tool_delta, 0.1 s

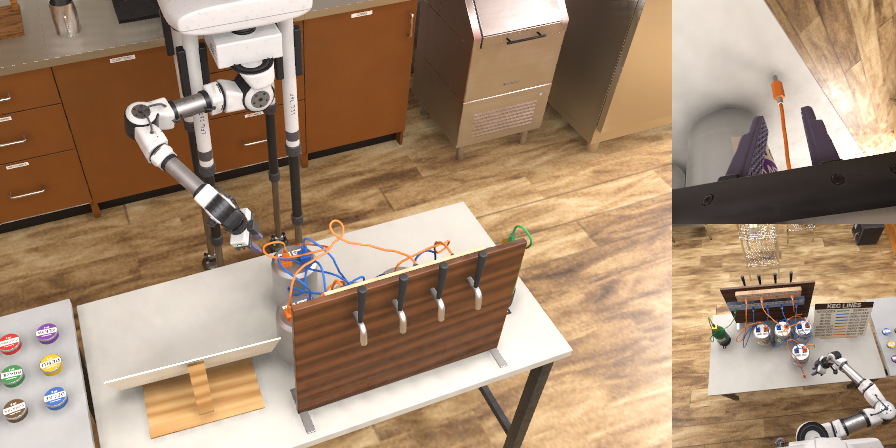R -217 1575 1485, 38 89 27, 2 -30 95, 35. Base. Camera 2450, 1 71 71, 100 -1 0

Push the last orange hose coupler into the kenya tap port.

R499496513497498506500 B500500500
